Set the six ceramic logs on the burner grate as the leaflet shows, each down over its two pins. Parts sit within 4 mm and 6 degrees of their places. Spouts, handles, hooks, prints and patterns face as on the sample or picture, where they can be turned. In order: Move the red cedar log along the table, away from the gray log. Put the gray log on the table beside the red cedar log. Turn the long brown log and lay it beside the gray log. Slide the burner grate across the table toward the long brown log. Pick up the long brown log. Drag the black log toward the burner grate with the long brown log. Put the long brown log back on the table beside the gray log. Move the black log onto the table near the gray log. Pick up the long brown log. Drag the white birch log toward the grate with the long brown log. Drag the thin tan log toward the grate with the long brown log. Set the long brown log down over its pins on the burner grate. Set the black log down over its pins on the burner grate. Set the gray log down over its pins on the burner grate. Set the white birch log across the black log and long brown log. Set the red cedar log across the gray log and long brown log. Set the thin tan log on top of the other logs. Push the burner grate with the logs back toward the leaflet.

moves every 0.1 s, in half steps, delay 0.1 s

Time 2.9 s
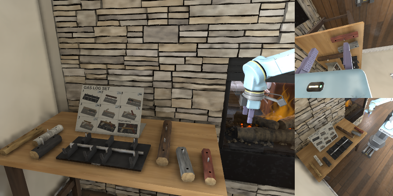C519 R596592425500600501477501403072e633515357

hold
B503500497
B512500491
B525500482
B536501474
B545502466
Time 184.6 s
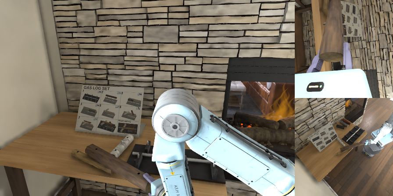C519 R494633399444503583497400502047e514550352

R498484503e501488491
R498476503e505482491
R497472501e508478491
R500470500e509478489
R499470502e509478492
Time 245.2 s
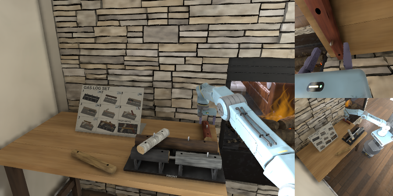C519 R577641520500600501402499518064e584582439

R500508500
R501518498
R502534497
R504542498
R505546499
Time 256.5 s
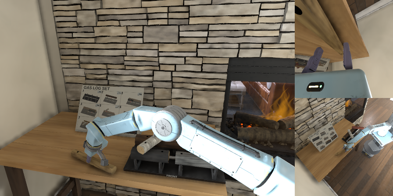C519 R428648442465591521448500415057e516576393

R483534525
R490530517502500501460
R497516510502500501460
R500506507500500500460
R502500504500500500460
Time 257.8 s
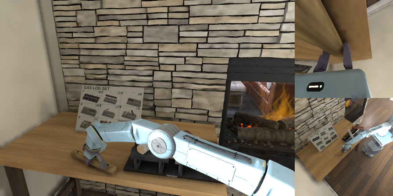C519 R425655448465591522448500415035e512594396

R500442500
R501418498
R508400498
R518398497500498500500
R534408492500494500500
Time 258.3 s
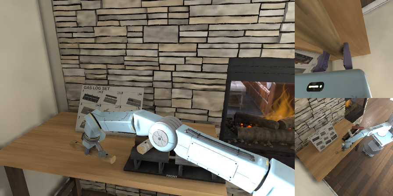C519 R426638448465591522448500415035e514584395

R546422487500492500500
R560438484500492500500
R570454482500492500500e567396499
R576466479500492500500e572406500
R590478476498490499500
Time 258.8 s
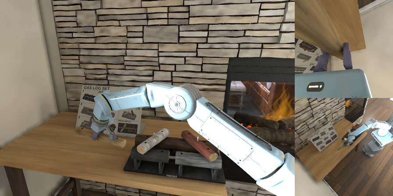C519 R440618444463591520454500411035e528555394

R601486473499490497500
R606490480501490498500
R607492485500490500500
R608492493498490499500
R608492497498490499500
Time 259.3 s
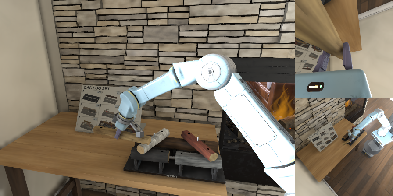C519 R467614438461591516462500407035e550533392

R606494503500488500500
R605492510500488500500
R607492518499490497500
R603492522499490497500
R604492523500490500500
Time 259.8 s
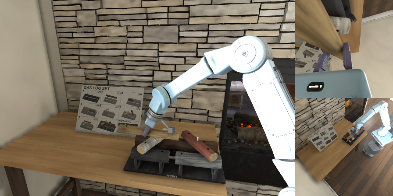C519 R497612440460591512472501404035e573523393

R603492525500490500500
R593496523500492500500
R580502521500494500500
R549512512
R520520505
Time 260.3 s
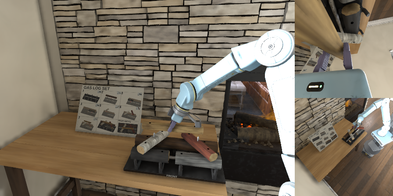C519 R523612446460591509480501402035e592520393

R503514502
hold
hold
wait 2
R500500500
R500502500
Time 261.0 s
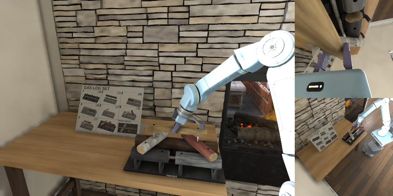C519 R526614447460591509480501402035e593521395

R503504499
R503504499
R502506501500502500500
R500508500
R500510500
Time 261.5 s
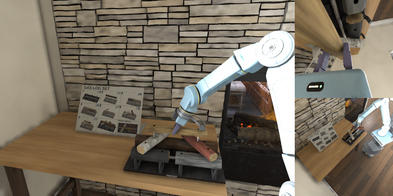C519 R526616447460591509479501402035e593522395

R500510500
R500510500
R501510498
R501508498
R500508500
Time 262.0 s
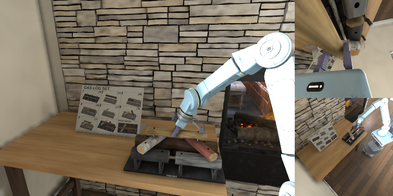C519 R526619447460591509479500402035e593523397

R500510500
R500510500
R500510500
R500510500
R500510500
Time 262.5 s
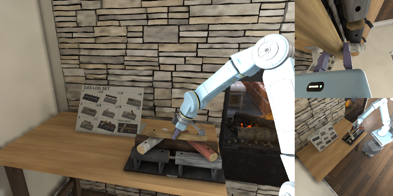C519 R526622447460591509479501402035e592524398

hold
R500502500500500500514
hold
R501502498
R501500498
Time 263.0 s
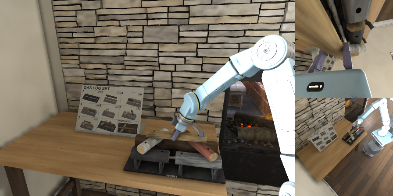C519 R526623447460591509479501402049e592524399

hold
R498500496
R497500494
R499500495
hold
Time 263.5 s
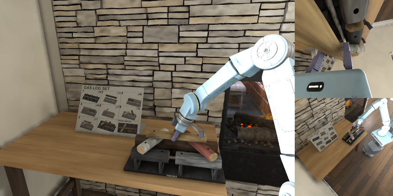C519 R526623446460591509479501402049e592524399

hold
R500498500
R500486500
R500472500
R503450499499506497500
R504436500499512495460
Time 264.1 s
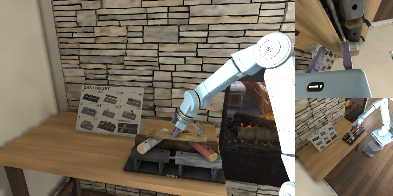C519 R526619446460591509479500402049e592523397

R511450493496522491460
R521472487495530485460
R525490484495532485460
R526500483493534484500
R525506484492532486500
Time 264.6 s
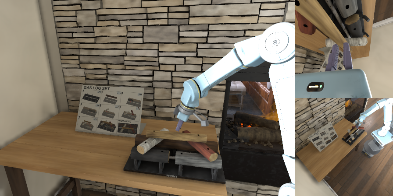C519 R531609443473595514455500411007e588516384

R523506483492532486500
R525508484490534485500
R525508484489532487500
R523506483488532489500
R523504483488534489500
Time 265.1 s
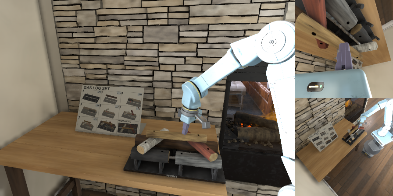C519 R538611438489599511429500429000e583514379

R523506483488534489500
R523506483487532490500
R524504482486532492500
R523504483486532492500
R523506483486532492500
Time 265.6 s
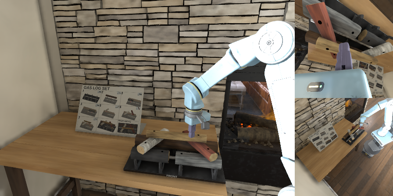C519 R544612433500600500410500455000e581514378

R522506485485532494500
R524504486484534496500
R525504489484532496500e511504513
R525506489483532497500
R525506489484534500500
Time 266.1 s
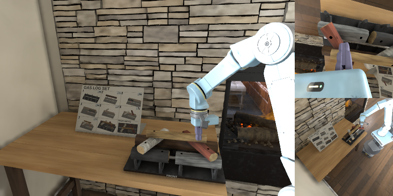C519 R551614429502599485401500485000e582515380

R522504490484534500500
R523504492484532500500
R525506493484532500500
R525504493485532503500
R524504495484534504500
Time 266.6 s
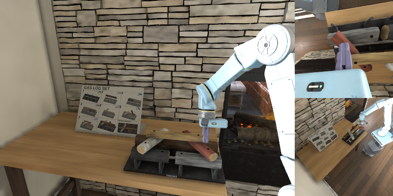C519 R557615427495595470402500517000e585516383

R523504497484534504500
R522504499485532505500
R523504500485532505500
R523504500484532507500
R522504501486534508500
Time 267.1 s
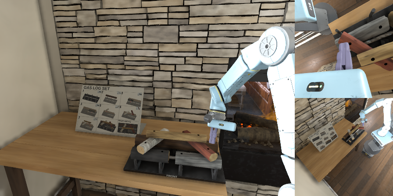C519 R564616426479589461412500548000e589517386

R521504503488534509500
R522504506488532509500
R522506506489532512500
R520506505489534512500
R520506505489532512500
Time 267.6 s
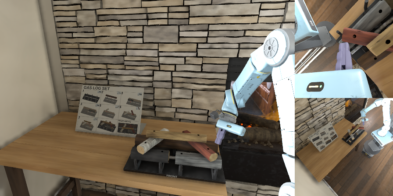C519 R570618427457581461432499573000e594518390

R518510505490532513500
R519512506492534514500
R519512506492534514500
R517514507492532514500
R514516508494532515500
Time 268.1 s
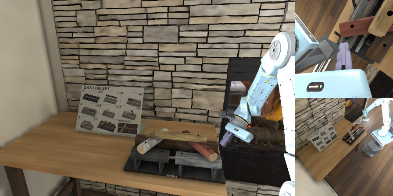C519 R575620429436572471458500591000e601520393

R512518507496534516500
R512518507497534514500
R510520506497532514500
R509522505498532515500
R506524506500534516500
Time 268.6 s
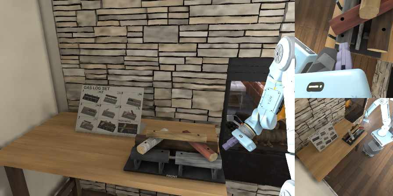C519 R578626431421560491488500599000e607523397

R505524507500534516500e535520520
R503524506500532516500
R503528506503532515500
R500536504503532515500
R500548504502528513500
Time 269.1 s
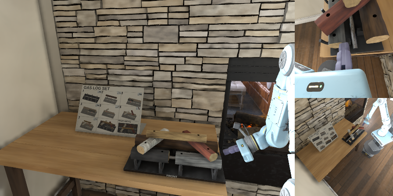C519 R579633433414547518520499598000e616529403

R501560503502516508500
R502568501
R502556501
R498536499
R498518499
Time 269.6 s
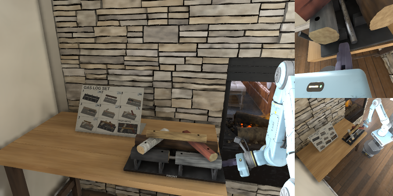C519 R579649433414542528530499595000e624545417

hold
hold
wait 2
R495500501
R487502502
R480506502
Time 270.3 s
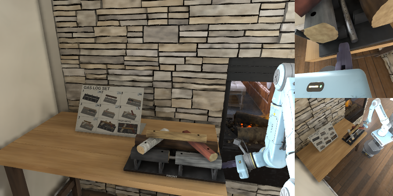C519 R579650433414542528530499595000e624547418

R479506504
R481506505
R484504504
R489502503
R494500503
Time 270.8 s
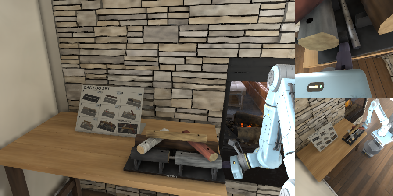C519 R573651435414542528530499595000e620549421

R492500507
R487500511
R478500518500502500500
R468500523
R456500532
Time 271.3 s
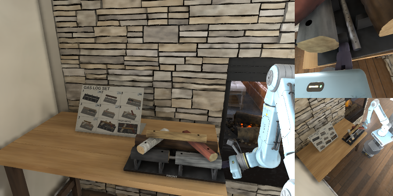C519 R573652435414543527530500596000e618548421

R444500542e464504511
R433500545e458504513
R436500535
R440500532
R437500533
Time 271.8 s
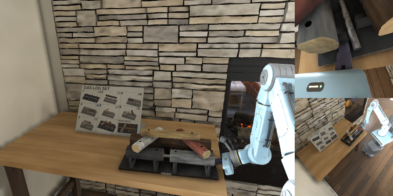C519 R566651440414544527530500595000e613548422

R435500532
R434500531
R433502528
R432502530
R430502529
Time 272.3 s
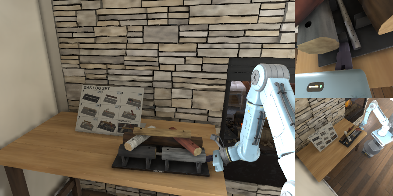C519 R558651446414544527530500595000e605548424

R430502526
R430502526
R430502526
R429502524
R427502523
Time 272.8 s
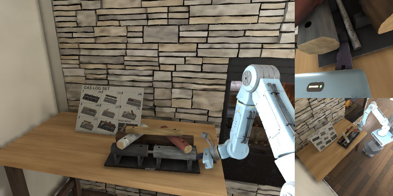C519 R548651450414543527530500595000e597549424

R427502523
R426502520502500501500e459510504
R426502520
R427502518
R431502516
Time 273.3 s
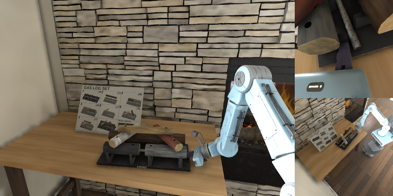C519 R538651454414544527530500595000e591550425

R434502515
R437502513
R443502511
R451502509
R457502507
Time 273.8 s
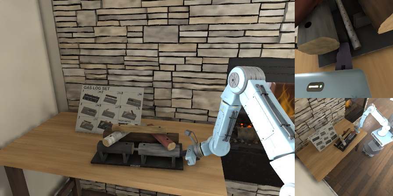C519 R531651456414544527530500595000e585550424

hold
hold
R456502509
R455502511
R450502515
R444502521502498504500
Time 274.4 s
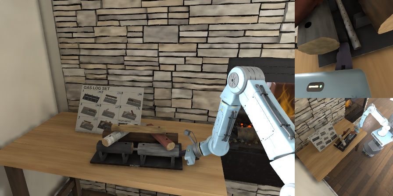C519 R531651456414544527530500595000e585551424

R436502528502496504500
R435502529
R439502530501498503500
R437502533501496503500
R435502537501496503500
